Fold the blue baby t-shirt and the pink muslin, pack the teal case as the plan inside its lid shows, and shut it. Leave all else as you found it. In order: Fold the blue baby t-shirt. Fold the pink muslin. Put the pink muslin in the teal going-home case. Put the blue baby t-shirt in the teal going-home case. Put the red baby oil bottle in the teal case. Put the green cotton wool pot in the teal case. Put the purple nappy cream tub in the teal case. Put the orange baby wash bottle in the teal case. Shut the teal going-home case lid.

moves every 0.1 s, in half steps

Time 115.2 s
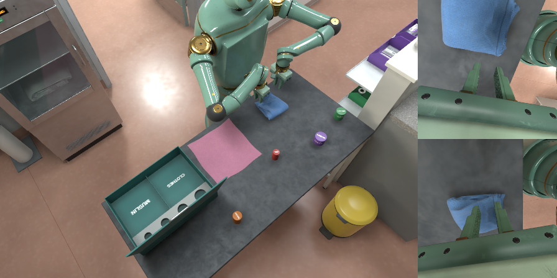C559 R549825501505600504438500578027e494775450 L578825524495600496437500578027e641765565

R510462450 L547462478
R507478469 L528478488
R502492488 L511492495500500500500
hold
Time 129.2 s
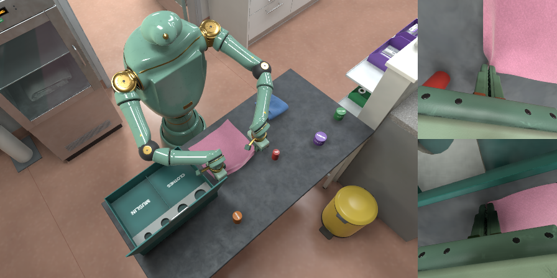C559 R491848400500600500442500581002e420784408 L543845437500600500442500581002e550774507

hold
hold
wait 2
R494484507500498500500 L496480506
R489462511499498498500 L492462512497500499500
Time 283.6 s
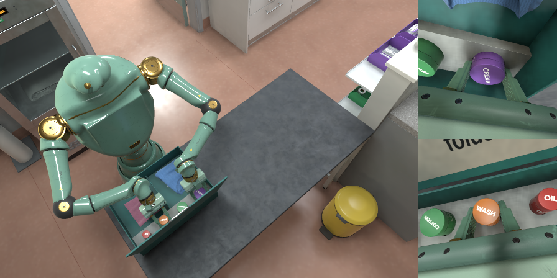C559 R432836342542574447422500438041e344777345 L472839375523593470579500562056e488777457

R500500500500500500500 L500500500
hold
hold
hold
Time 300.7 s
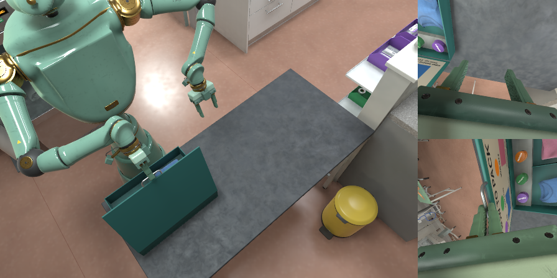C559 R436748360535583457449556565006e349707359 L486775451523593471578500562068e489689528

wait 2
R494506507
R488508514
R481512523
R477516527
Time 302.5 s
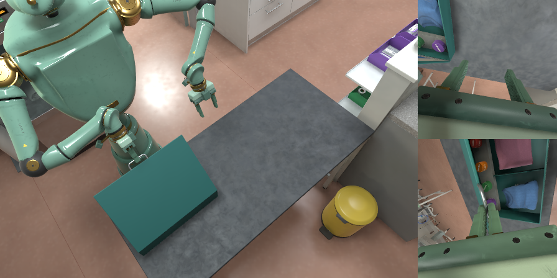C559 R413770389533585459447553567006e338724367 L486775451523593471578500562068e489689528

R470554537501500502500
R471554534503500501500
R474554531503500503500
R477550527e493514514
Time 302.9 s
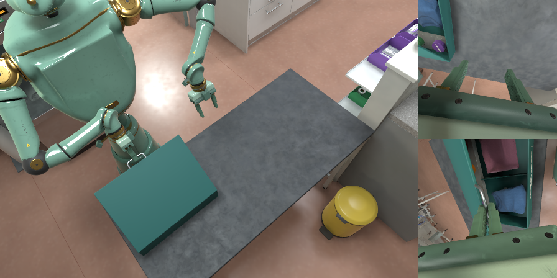C559 R407783397532586460446551567006e335729371 L486775451523593471578500562068e489689528

R480546524e496512512
R482542520
R485534517
R488524514503500501500
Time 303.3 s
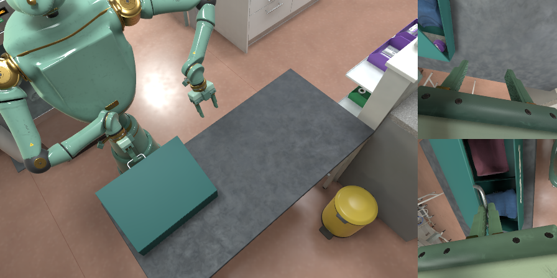C559 R403792401532586460446551567006e334732374 L486775450523593471579500562068e489689528

R492514508
hold
hold
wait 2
R495506504
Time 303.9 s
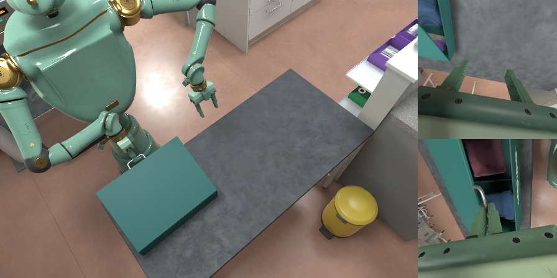C559 R403794402531586461446550567006e334732374 L486776450523593471578500562068e489689528

R492514508
R491526510501500502500
R489534511
R488542514
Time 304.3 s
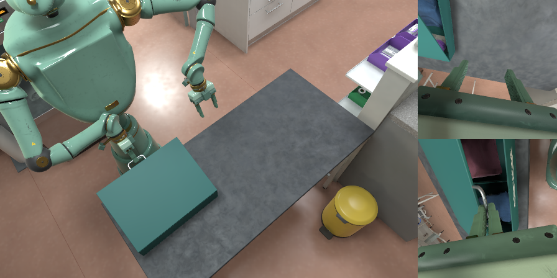C559 R402799403531587461446550567006e334734376 L486775450523593471578500562068e489689528

R488548514
R488550512503502503500e507508512
R489550511
R491550510
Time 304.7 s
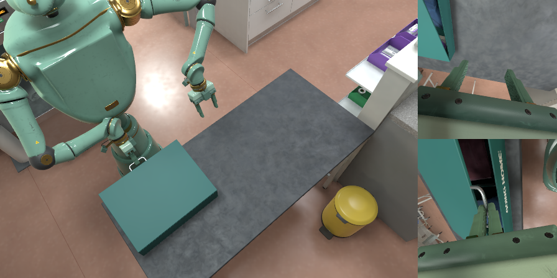C559 R399810406531587462446549568006e335736379 L486775451523593471578500562068e489689528

R492548508503500501500
R494542507
R495538504
R495532504
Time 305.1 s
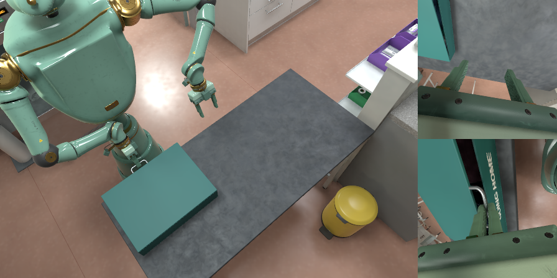C559 R398820407531587462445549568006e336738383 L486775450523593471578500562068e489689528

R497524503
R497518503
R496512502
R496506502
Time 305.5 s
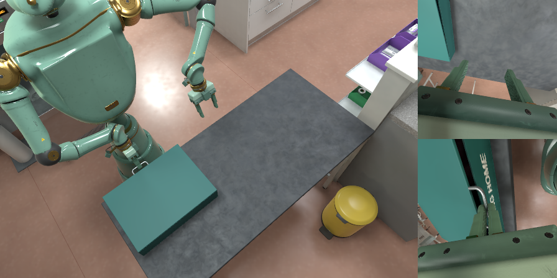C559 R398824407530587462445549568006e337739385 L486775450523593471578500562068e489689528

hold
hold
hold
R498500501
R496504502
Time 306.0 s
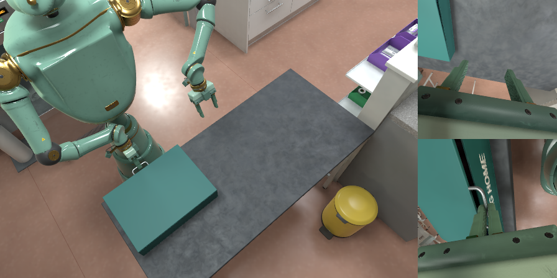C559 R398825407530587462445548568006e337740385 L486775450523593471578500562068e489689528

R496506502503502501500
R496506502
R496506502
R496508502501500502500e509498501
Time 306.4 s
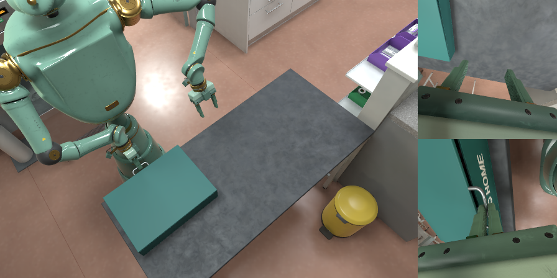C559 R398827408530588463445548568006e337740385 L486776450523593471578500562068e489689528

R496508502
R496506502
R496506502
R496506502
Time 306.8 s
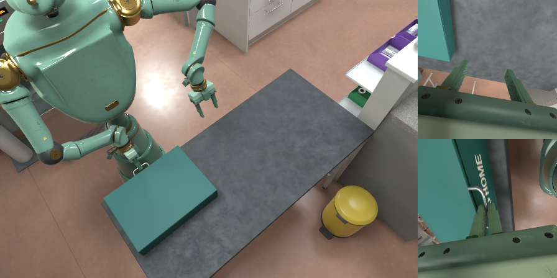C559 R398828408530588463445548568006e338740386 L486776450523593471578500562068e489689528

R496506502
R496506502
R498500501500500500500
hold
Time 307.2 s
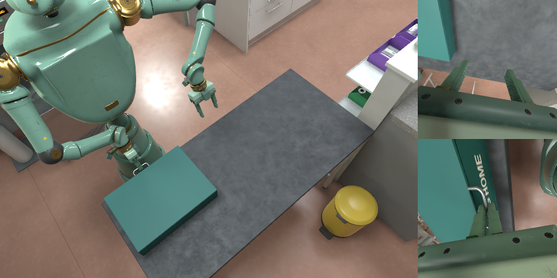C559 R398828408530588463445548568006e338740386 L486775451523593471578500562068e489689528

hold
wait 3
R498500501503502501515
R496500502503502501508
hold
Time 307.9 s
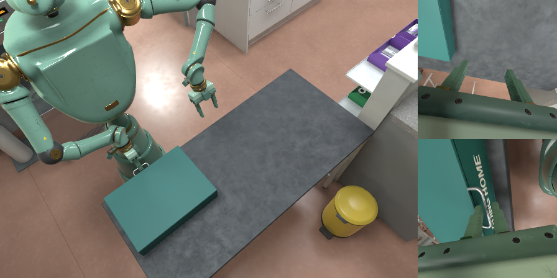C559 R397829408529588463445547569014e338740386 L486775450523593471579500562068e489689528

R500498500
hold
hold
R500500500
R499496503
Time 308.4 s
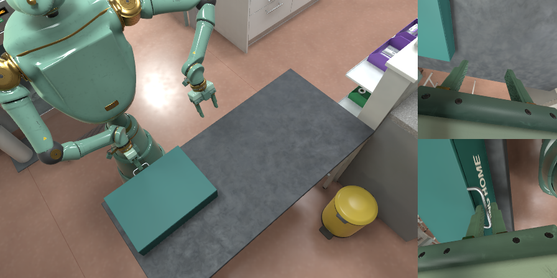C559 R398828408529588463445547569014e338740386 L486775451523593471578500562068e489689528

R495492504
R493486505
R494482507
R493478509
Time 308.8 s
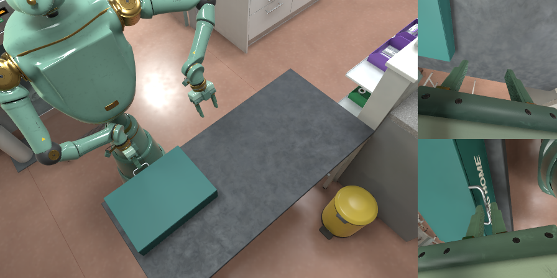C559 R396825409529588463445547569014e337740385 L486775450523593471578500562068e489689528

R493476509500500500506
R494472507
R497464503500500500514
R497450499e490490480
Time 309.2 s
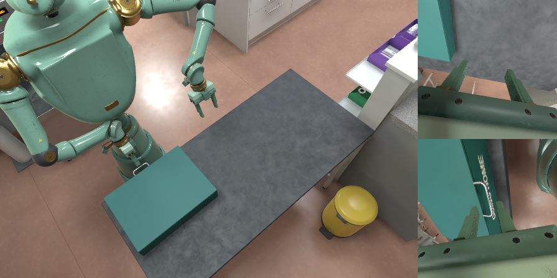C559 R395820410529588464445547569033e334739384 L486775451523593471579500562068e489689528

R494438492500500500506e485486474
R487436479502500504500e479478465
R479442465505500507506
R473450455508502508500
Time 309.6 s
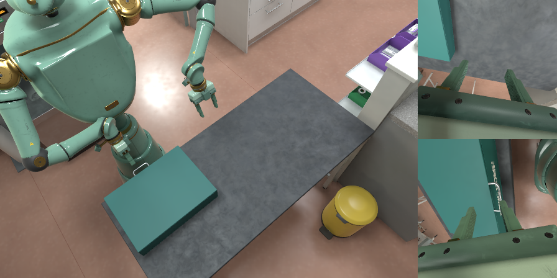C559 R392806405527590466443543570045e330735377 L486775451523593471578500562068e489689528

R470452450509502507506
R470454450509500507500
R470454450510500509506
R469452448510502509500
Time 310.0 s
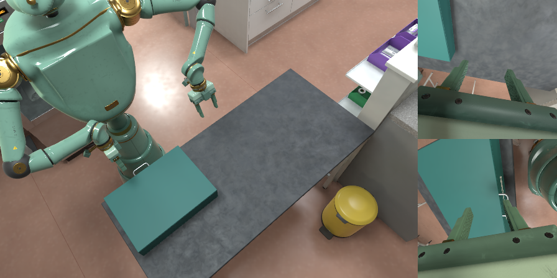C559 R386796395522594473442535573057e321726366 L486775450523593471579500562068e489689528

R469452448508502508506e464446456
R468454450508500508500
R469456452509500507503
R474462459508500508500
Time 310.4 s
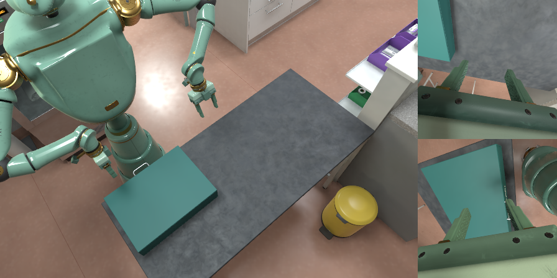C559 R380786384517596479440527576066e313715358 L486775450523593471579500562068e489689528

R482470468505500507500
R491484484503502503500
hold
R498500501500500500500
hold
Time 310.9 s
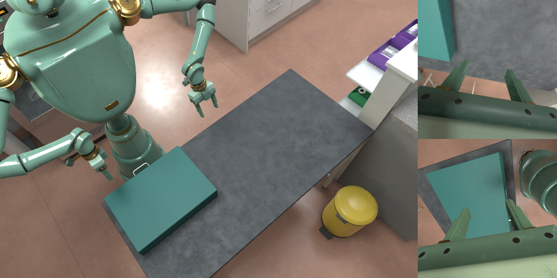C559 R378783381516597481440525576066e310710356 L486775451523593471578500562068e489689528

hold
hold
hold
hold
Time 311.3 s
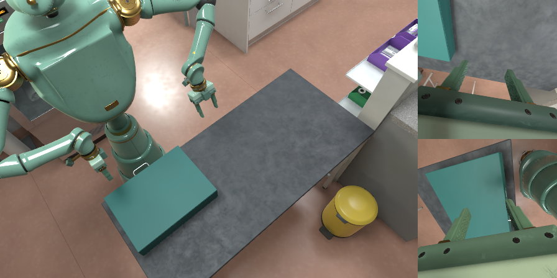C559 R378783382515597481440525576066e310710356 L486775450523593471578500562068e489689528

hold
hold
hold
hold
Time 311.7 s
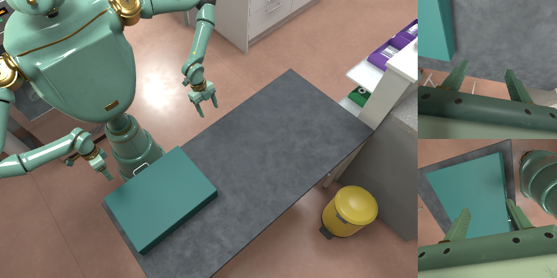C559 R378783382515597481440525576066e310710356 L486775450523593471578500562068e489689528

done
